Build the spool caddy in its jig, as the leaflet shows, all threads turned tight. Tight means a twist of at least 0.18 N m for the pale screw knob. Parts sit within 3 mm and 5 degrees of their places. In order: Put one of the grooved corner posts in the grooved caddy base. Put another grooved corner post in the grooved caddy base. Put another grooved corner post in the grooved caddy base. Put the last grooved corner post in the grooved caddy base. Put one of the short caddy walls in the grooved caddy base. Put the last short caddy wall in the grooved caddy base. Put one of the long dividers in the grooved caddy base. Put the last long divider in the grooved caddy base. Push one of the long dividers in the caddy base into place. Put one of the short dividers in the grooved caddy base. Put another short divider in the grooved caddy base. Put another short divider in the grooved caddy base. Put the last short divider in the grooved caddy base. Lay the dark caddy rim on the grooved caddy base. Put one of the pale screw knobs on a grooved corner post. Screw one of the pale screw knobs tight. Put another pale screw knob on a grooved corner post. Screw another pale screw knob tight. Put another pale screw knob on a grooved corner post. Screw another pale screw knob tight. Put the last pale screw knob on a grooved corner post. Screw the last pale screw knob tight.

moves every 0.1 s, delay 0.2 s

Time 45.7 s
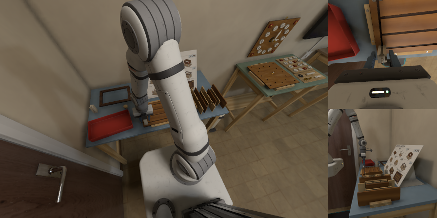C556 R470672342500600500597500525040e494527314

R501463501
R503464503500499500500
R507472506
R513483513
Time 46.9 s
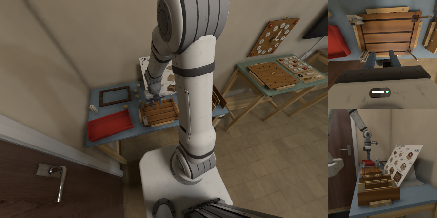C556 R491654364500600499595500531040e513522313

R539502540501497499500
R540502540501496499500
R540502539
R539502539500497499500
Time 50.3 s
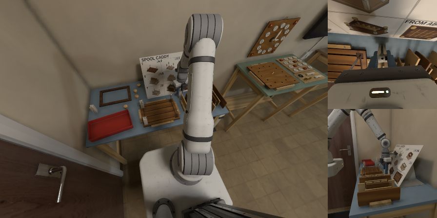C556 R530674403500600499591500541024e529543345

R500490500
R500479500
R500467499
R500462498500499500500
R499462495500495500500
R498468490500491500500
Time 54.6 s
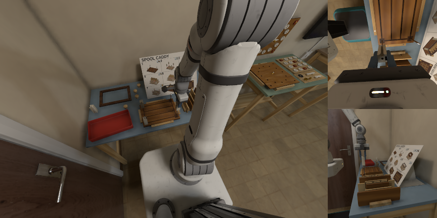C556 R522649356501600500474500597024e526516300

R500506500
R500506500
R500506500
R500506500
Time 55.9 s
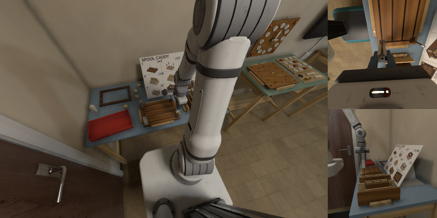C556 R522656356501600500474500597024e525519308

R500527500
R500525500
R500518500
R500512500500501500500
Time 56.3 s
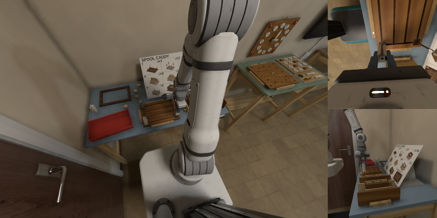C556 R522666356501600500474500597024e525523318

R500507500
R500505500
R500504500
R500503499
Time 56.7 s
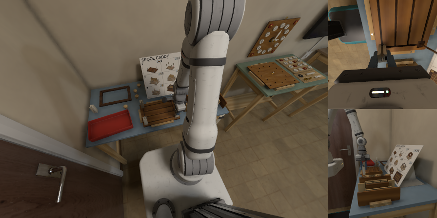C556 R522671356501600500475500597024e524526322

R500503500
R500503500
hold
hold
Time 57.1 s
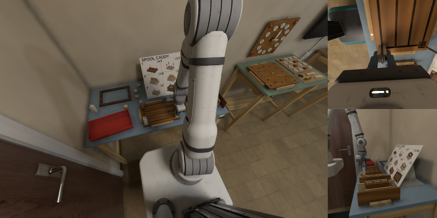C556 R522672356501600500475500597024e524526324

R500501500500500500516
hold
hold
hold
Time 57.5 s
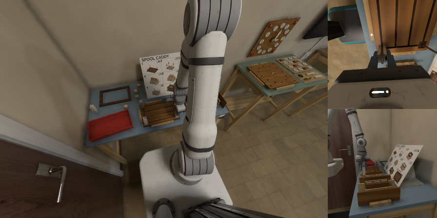C556 R522672356501600500475500597030e524526324

hold
hold
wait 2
R500490500
R500480500
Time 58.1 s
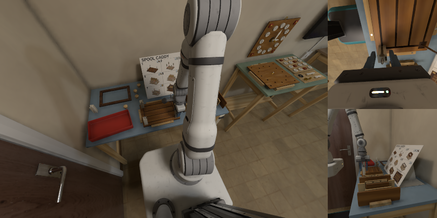C556 R522672356501600500475500597040e524526324

R500472500
R499470500
R493475501
R485484501
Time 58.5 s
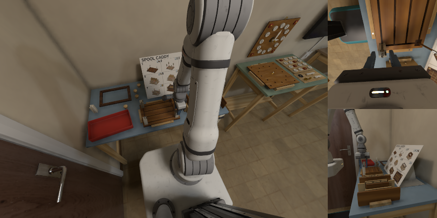C556 R522663356501600500475500597040e525521314

R472493502
R462498503500501500500
R452500503
R445500504500501501500
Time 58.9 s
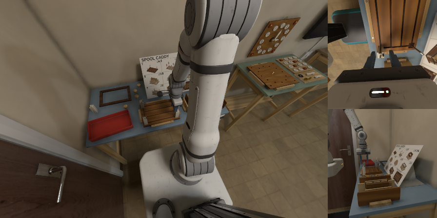C556 R512658357501600500475500597040e520520310

R442501504500502501500
R441501504
R442501504
R441500504500501501500
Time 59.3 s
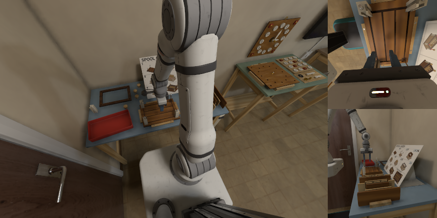C556 R490659359501600500477500597040e510522312

R442500504499502501500
R441500504
R442501505500502501500
R442501504
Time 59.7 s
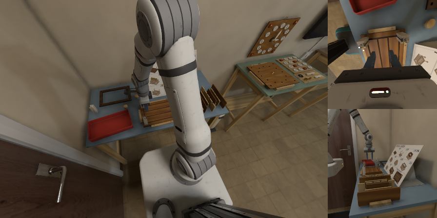C556 R466659360501600500479501598040e499526315

R442500504500502501500
R442500504
R442500505
R443500504500501500500
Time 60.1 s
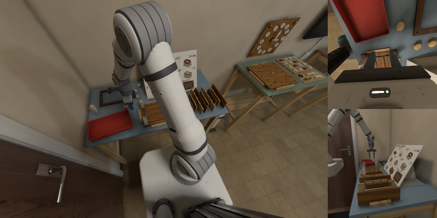C556 R440659362501600500482500598040e486532317

R443500504500502500500
R443500504500502501500
R442501504
R442500504500501501500
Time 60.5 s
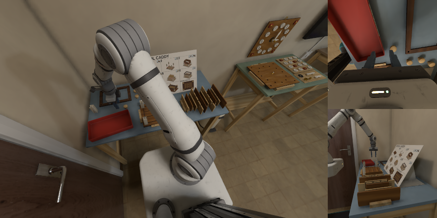C556 R417659364501600500484500599040e474541319

R442500504500502500500
R443500504
R445501504500501501500
R447501504500501501500
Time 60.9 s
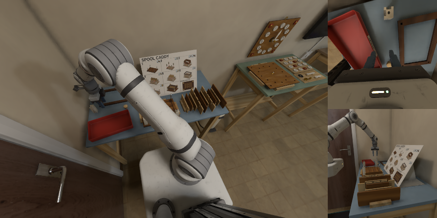C556 R396659366501600499486501599040e461554320

R457500503
R469501502500501501500
R483505502
R492510501
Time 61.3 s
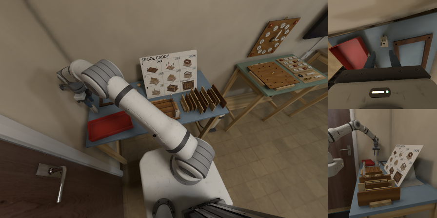C556 R378660367501600499487501599040e452568322

R497510500
R499506500
R500503500
hold
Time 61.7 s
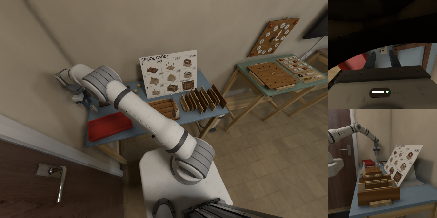C556 R376663367500600499487501599040e450571322

hold
hold
R500505501
R500513501501499499500
R500520501
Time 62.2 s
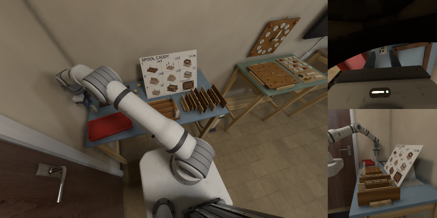C556 R376664367500600499487501599040e450572322

R499521500
R500519500
R500515500
R500508500
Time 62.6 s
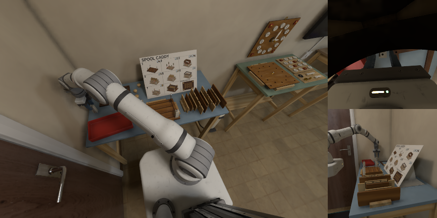C556 R376671367501600500486500599040e448577323

hold
hold
R501500500500500500460
hold
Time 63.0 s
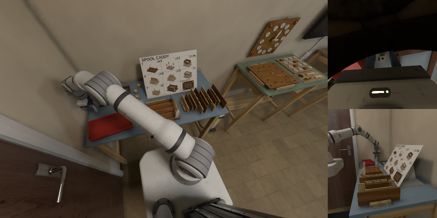C556 R376674367501600500486500599040e448578323

hold
hold
hold
hold
hold
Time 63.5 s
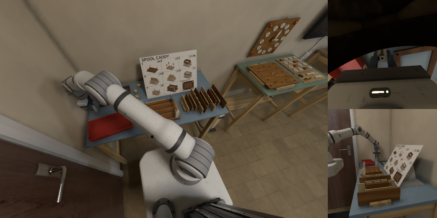C556 R376674368501600500486500599024e448578323

hold
R500492500
R501486500
R507484501
R516487502
R530486504500499500500
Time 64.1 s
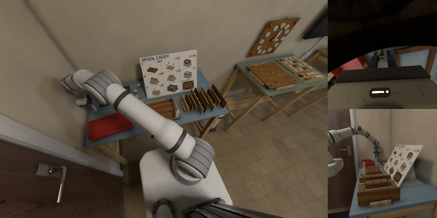C556 R377670368501600500486500599024e449575323

R542484506500498500500
R551482507
R554482507499498500500
R556481507
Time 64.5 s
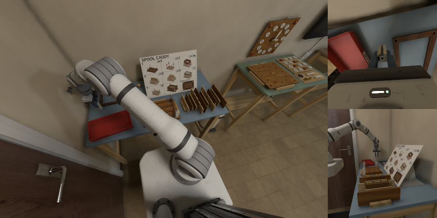C556 R395664370500600500484500599024e458560323

R556481508500498499500
R556482508500498499500
R556483508
R557483509499499500500
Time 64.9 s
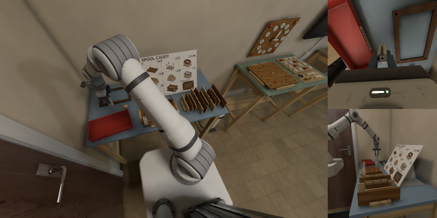C556 R417656373500600500481500598024e472545323

R557483509500499500500
R556485509500498499500
R556485509
R557486510
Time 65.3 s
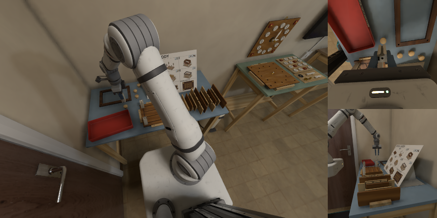C556 R440650377500600500480501598024e486535322

R557486510500499500500
R557487510
R557487511500498499500
R557488511
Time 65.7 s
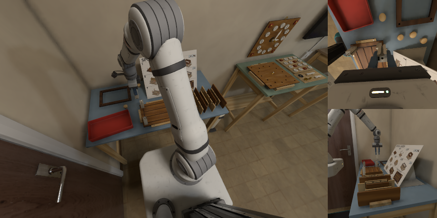C556 R463645381500600499478501598024e499528319

R557488511
R557487510500499500500
R557487510
R557487510
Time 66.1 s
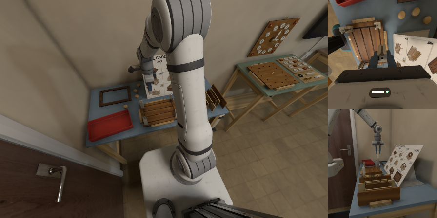C556 R486640385500600499476501597024e511524317

R555488510500499499500
R547491509
R538495507500499499500
R526506505
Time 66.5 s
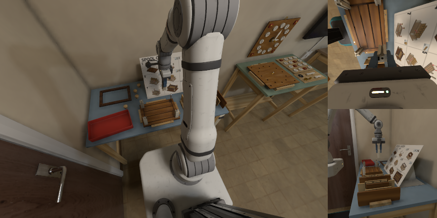C556 R507635389500600499475501597024e519522315

R517517504
R508524502
R502524501
R500517500
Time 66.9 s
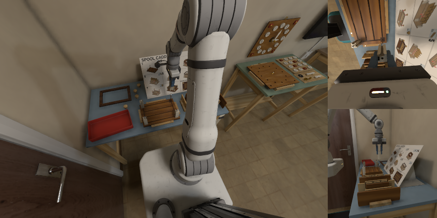C556 R513641390501600499475501597024e522524319

R500510499
hold
R500501500
hold
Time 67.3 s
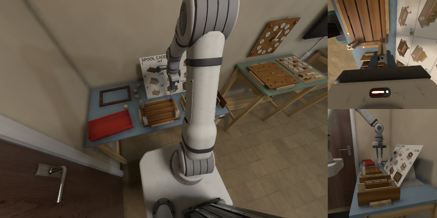C556 R513646390501600499475501597024e522525322

hold
hold
R500500499
R500502500
R500505500
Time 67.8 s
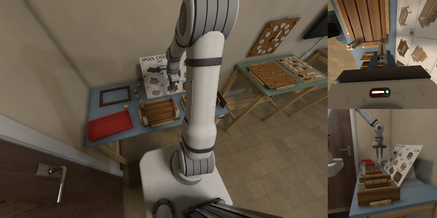C556 R513646390501600499475501597024e522525322

R500506500
R500506500
R500506500
R500506500
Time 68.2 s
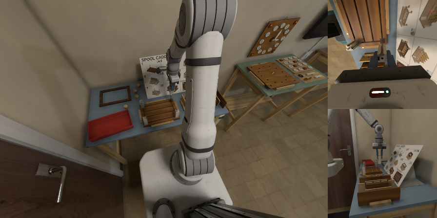C556 R513648390501600499475501597024e522526323

R500506500
R500505500
R500506500
R500506500
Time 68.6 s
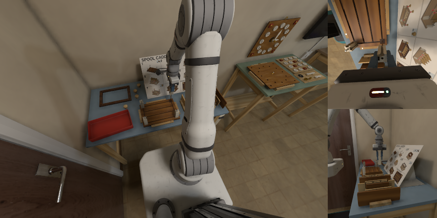C556 R513651390501600499475501597024e521527325

R500506500
R500506500
R500505499
R500500500
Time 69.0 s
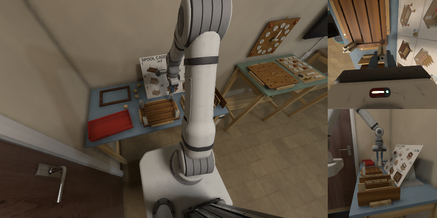C556 R513653390501600499475501597024e521528326

hold
hold
hold
hold
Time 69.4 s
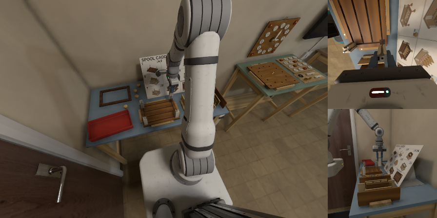C556 R513653390501600499475501597024e521528326

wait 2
R501499499
hold
R501500499
R500502500
R500503500
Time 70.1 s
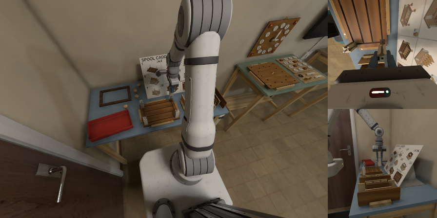C556 R513653390501600499475501597024e521528326

R500503500
R500502500
hold
hold
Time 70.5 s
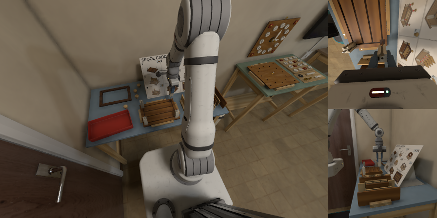C556 R513654390501600499475501597024e521528327

R500500500
R500505500
R500512500501499500500
R500521500
R500526499
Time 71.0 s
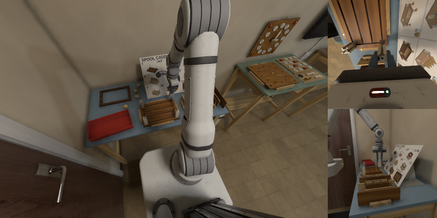C556 R513656390501600500475500597024e521529328

R500527499
R500524500
R500518500
R500512500
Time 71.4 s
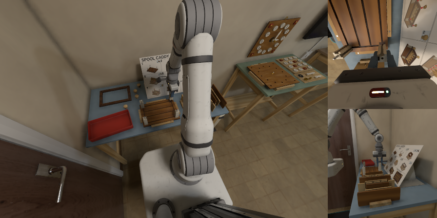C556 R513667390501600500474500597024e520534334

R500507500
R500505500
R500504500
R500503500
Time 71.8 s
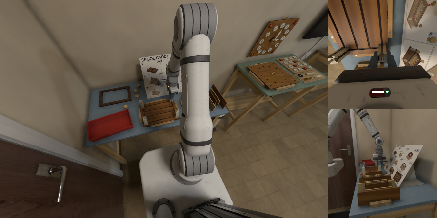C556 R513671390501600500474500597024e520536337

R500503500
R500503500
hold
hold
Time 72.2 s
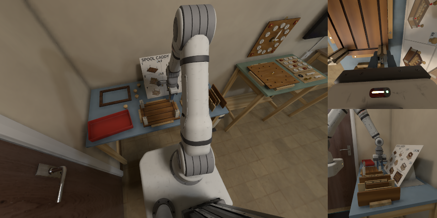C556 R513672390501600500474500597024e520537338

R500500499500500500516
hold
hold
hold
hold
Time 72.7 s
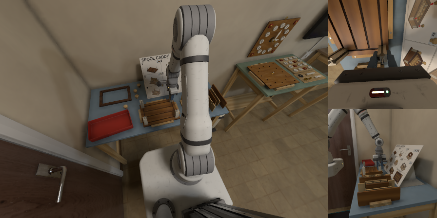C556 R513672390501600500474500597035e520537338

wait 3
R500491500
R500481500
R500471500
R501469500500501500477
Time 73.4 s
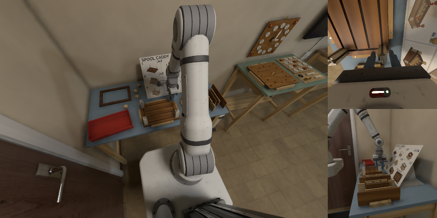C556 R513670390501600500474500597040e520535336

R503475500500503500500
R507483499500506500500
R512492499500510500500
R517496499500513500500
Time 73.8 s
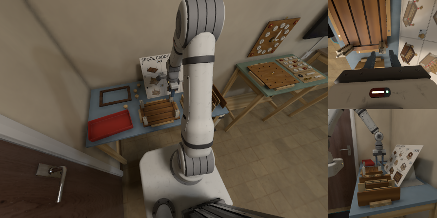C556 R514659390501600500478500598029e521530329

R520499498500517500500
R523499497500519500500
R524498497500520500500
R525498497500520500500
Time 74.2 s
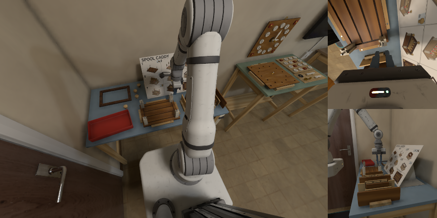C556 R521658389501600500497500600017e525529328

R524498497500520500500
R524499497500519500500
R524498497500519500500
R524498497500520500500
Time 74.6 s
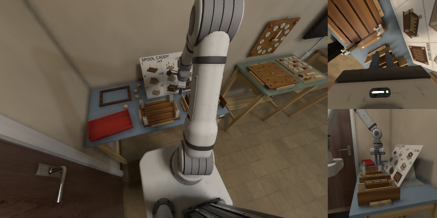C556 R531657388500600500524500597017e530528327

R524498497500520500500
R524499498500520500500
R524499498500520500500
R524498497500520500500
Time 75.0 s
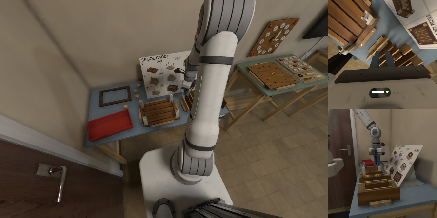C556 R542656387500600500553500585017e534528326

R524498497500520500500
R524498497500519500500
R524499497500519500500
R524499497500520499500
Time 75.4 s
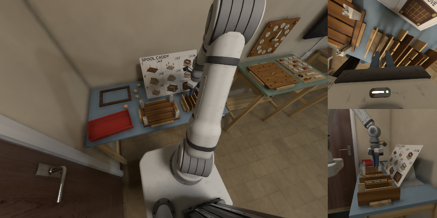C556 R550656386500600500572500569017e539528325

R524498497500520499500
R524498498500519500500
R523498498500518500500
R520499498500516500500
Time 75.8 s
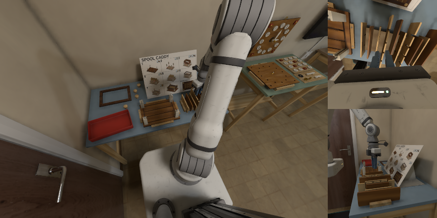C556 R561655385500600500590500544017e543528324

R514503498499512500500
R510508499499509500500
R505514500500505500500
R502517500
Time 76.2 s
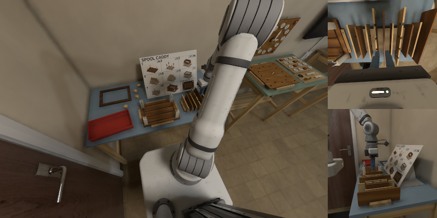C556 R567656384500600499596500528017e547529325

R500514499
R500508499
R500503500
hold
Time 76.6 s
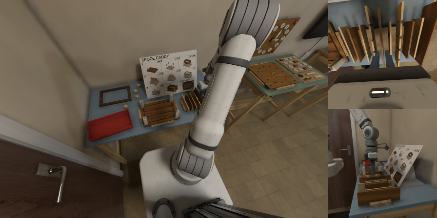C556 R568662384500600500597500525017e548532328

hold
hold
R500505500
R500512501
R499518501
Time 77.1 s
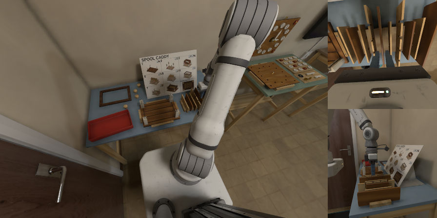C556 R568663384500600500597500525017e548532329

R499520501
R500518499
R500515499
R500508500
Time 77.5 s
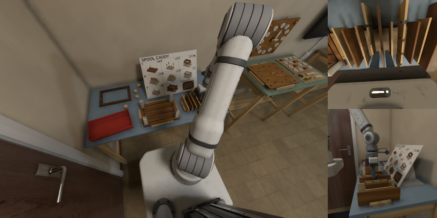C556 R568669384500600500597500525017e550536333

R500503500
hold
R500500500500500500483
R500500500
